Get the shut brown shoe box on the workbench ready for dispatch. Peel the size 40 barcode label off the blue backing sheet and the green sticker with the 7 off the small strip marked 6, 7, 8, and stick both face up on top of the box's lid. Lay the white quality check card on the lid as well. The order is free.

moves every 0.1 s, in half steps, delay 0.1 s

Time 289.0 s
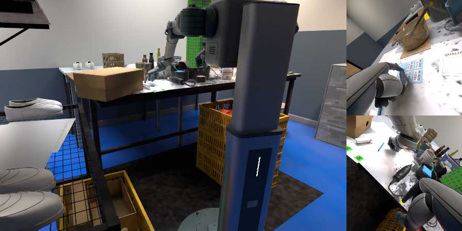C517 R548535606511599487436517575010t515527622i515568623m507537587r491531578l482532570e638508568 L467564636492600502597508476000t533422594i529389615m505471574r492474569l481472565e506477551

hold
Li500502501
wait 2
Li501502501
L504504498
L507504497
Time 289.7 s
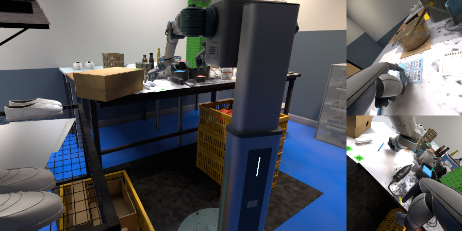C517 R548535606511599487436517575010t515527622i515568623m507537587r491531578l482532570e638508568 L467564636492600502597508476000t533422594i529389615m505471574r492474569l481472565e506477552

L511502495
L515504493
L515504493498504499500
L513502492498506499500i499504502
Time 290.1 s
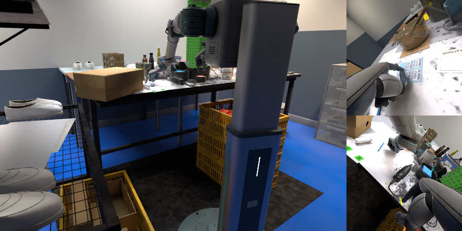C517 R548535606511599487436517575010t515527622i515568623m507537587r491531578l482532570e638508568 L469564635492600502597508476000t533422594i530388615m505471574r492474569l481472565e507475552

L513502489498508499500i499505503
L511504488501508498500i499506503
L509504491501506498500i499504502
L506502495498504499500i499506502
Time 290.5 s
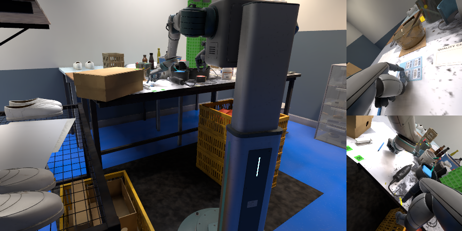C517 R548535606511599487436517575010t515527622i515568623m507537587r491531578l482532570e638508568 L471564633492600503595509471000t533422594i530387615m505471574r492474569l481472565e507470552

Li499505502
L501504498i499504502
Li499505502
Li499505502
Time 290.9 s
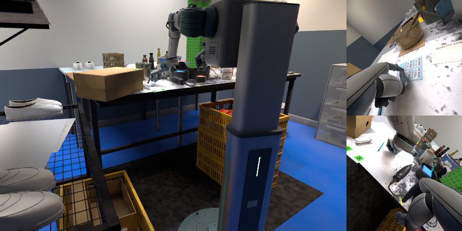C517 R548535606511599487436517575010t515527622i515568623m507537587r491531578l482532570e638508568 L472564632492600502595509469000t533422594i529387615m505471574r492474569l481472565e507468552

Li499505502
L505504493500506497500i499505502
L509504487500512497500i499506502
L517502480498518499500
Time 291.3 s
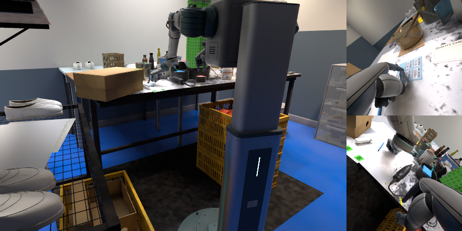C517 R548535606511599487436517575010t515527622i515568623m507537587r491531578l482532570e638508568 L473564631492600503594509466000t533422594i529387615m505471574r492474569l481472565e507465551

L522502476498522499500i499508503
L523504475498526499500
L521504473500528497500
L520504472500530497500
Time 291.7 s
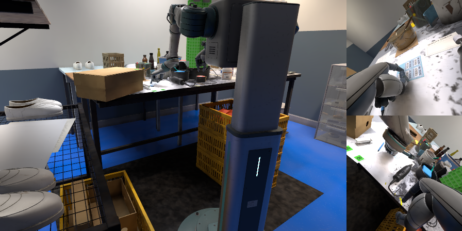C517 R548535606511599487436517575010t515527622i515568623m507537587r491531578l482532570e638508568 L477564627492600504586509450000t533422594i528389615m505471574r492474569l481472565e509456550

L519504469498532499500i500507503
L518504468497532498500
L516504470497530498500i501507502
L513504475498526499500
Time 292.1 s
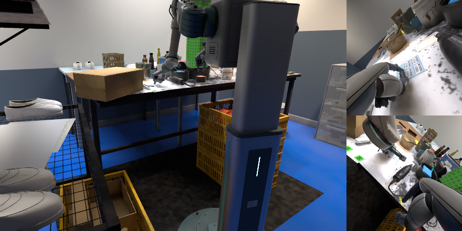C517 R548535606511599487436517575010t515527622i515568623m507537587r491531578l482532570e638508568 L481564620493600506573509432000t533422594i528390616m505471574r492474569l481472565e512449548

L508506481498518499500i501506502
L504504491497510498500i500506502
Li500505502
hold
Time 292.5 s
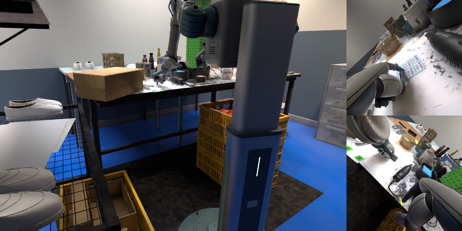C517 R548535606511599487436517575010t515527622i515568623m507537587r491531578l482532570e638508568 L482563617494600506564509424000t533422594i529391616m505471574r492474569l481472565e511447547

Li500505502
L502506497498502499500i500506502
L504506488498508499500
L509504477498516499500i500506502
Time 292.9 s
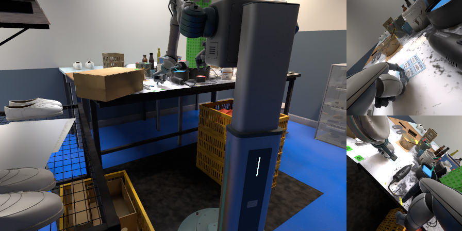C517 R548535606511599487436517575010t515527622i515568623m507537587r491531578l482532570e638508568 L483564617494600507564509423000t533422594i529391616m505471574r492474569l481472565e509447547

L511504464498524499500
L515504454498532499500i499505503
L515504454500532497500
L514504456500530497500
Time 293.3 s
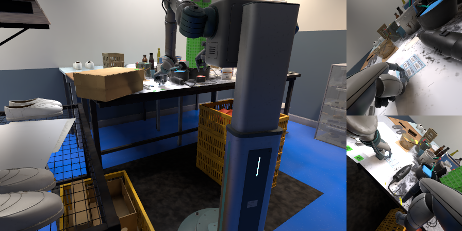C517 R548535606511599487436517575010t515527622i515568623m507537587r491531578l482532570e638508568 L485563610495600507550509414000t533422594i529391616m505471574r492474569l481472565e500443543

L512504459498532499500
L509504463498536499500i499508503
L509504463497536498500i500509503
L509504463497536498500
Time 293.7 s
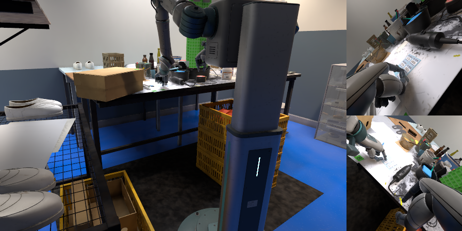C517 R548535606511599487436517575010t515527622i515568623m507537587r491531578l482532570e638508568 L488563601498600509526509404000t533422594i528391617m505471574r492474569l481472565e483442533

L509506460498536499500i500507502
L508506457498536499500i501505501
L508504457498536499500i501503501
L507504459497534500500i501502500
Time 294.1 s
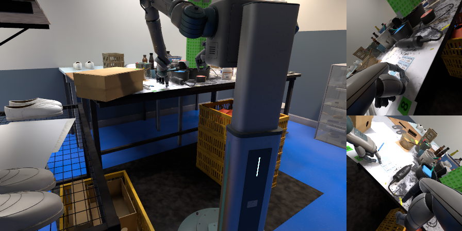C517 R548535606511599487436517575010t515527622i515568623m507537587r491531578l482532570e638508568 L490563592500600509500509400000t533422594i528394617m505471574r492474569l481472565e471444523

L506504467497528500500i501500500
L503504478498520499500i501500500
hold
Li500501500
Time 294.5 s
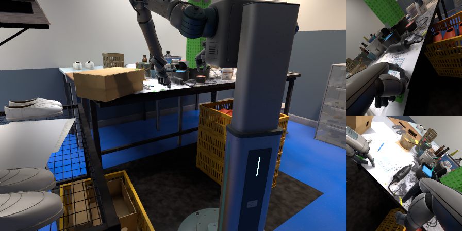C517 R548535606511599487436517575010t515527622i515568623m507537587r491531578l482532570e638508568 L491563586502600508482509402000t533422594i529391616m505471574r492474569l481472565e465446516

Li500501500
L500502500
L499498502
L494484508i500502501
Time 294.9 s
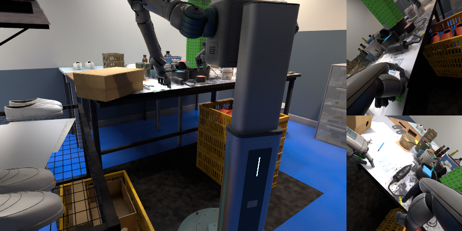C517 R548535606511599487436517575010t515527622i515568623m507537587r491531578l482532570e638508568 L491564586502600508482509402000t533422594i529390615m505471574r492474569l481472565e465446516

L486474520
L469480547499496502500i500499500
L455494566499494502500
L457508565500494500500
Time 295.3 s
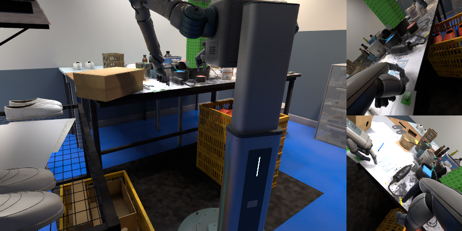C517 R548534606511599487436517575010t515527622i515568623m507537587r491531578l482532570e638508568 L488560591502600508483508402000t533422594i529392616m505471574r492474569l481472565e466444516

L467514550502496501500
L480512528
L492508511
hold
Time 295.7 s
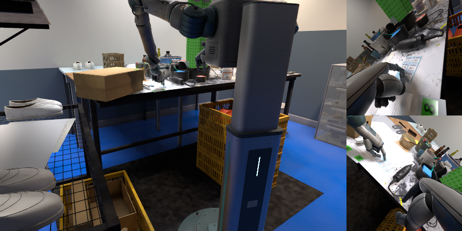C517 R548535606511599487436517575010t515527622i515568623m507537587r491531578l482532570e638508568 L481562602501600508486508401000t533422594i529390616m505471574r492474569l481472565e465451521

hold
hold
L500502500
hold
L500504500
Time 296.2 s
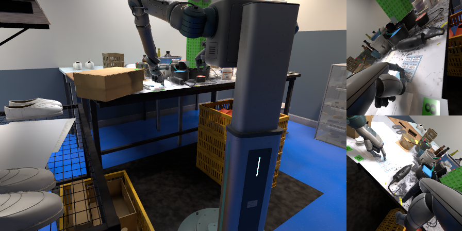C517 R548535606511599487436517575010t515527622i515568623m507537587r491531578l482532570e638508568 L480563603501600508486508401000t533422594i529390616m505471574r492474569l481472565e465451521

hold
L500504500
L500504500
L500506500i499500500
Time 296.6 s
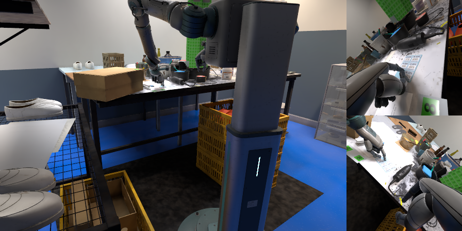C517 R548535606511599487436517575010t515527622i515568623m507537587r491531578l482532570e638508568 L480563603501600508486508401000t533422594i529390616m505471574r492474569l481472565e465451521

hold
hold
hold
L502502497
L504504491
